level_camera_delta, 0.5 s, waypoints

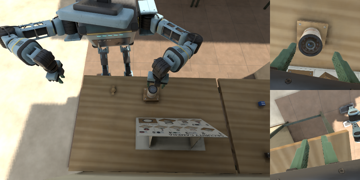R -418 856 451, 1 100 0, 7 0 100, 27. L 144 864 419, 1 100 0, 99 -1 -13, 75. Base. Camera 1016, 2 91 41, 100 -2 0

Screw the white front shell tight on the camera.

R500500500 L580472536500500500500 B500500500
